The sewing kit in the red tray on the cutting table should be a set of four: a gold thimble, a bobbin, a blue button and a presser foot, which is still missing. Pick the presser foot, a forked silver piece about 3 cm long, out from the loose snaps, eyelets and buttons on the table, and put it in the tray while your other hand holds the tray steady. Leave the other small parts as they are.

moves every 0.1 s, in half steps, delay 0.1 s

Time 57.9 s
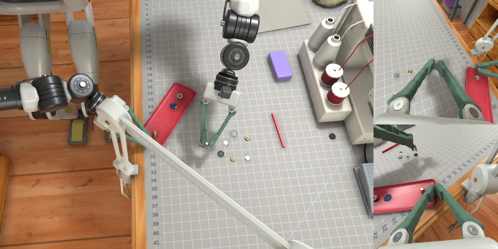C564 R468740349573554459451500413001e339684348 L510726344472560425407501536006e538625454

L427498580502514501500
L427498580499514502500
L427498580499514502500
L428500576502514501500e491480516
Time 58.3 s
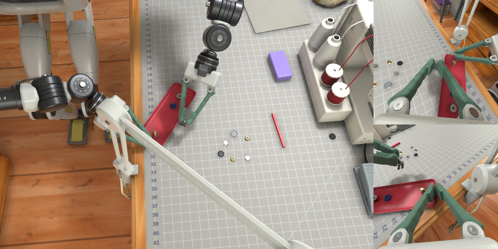C564 R468740349573554459451500413001e339684348 L492725363464560429411501546006e534615459

L434512558502512501500
L445522534500510500500
L463530510
L482528491502502501500
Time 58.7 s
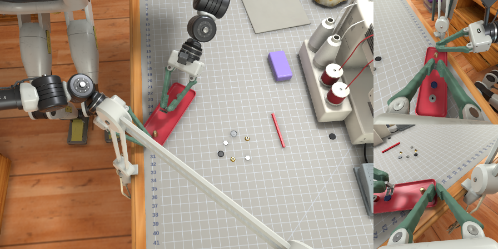C564 R468740349573554459451500413001e339683348 L480728372459560431414501551006e534616459

L493518490
hold
hold
hold
hold
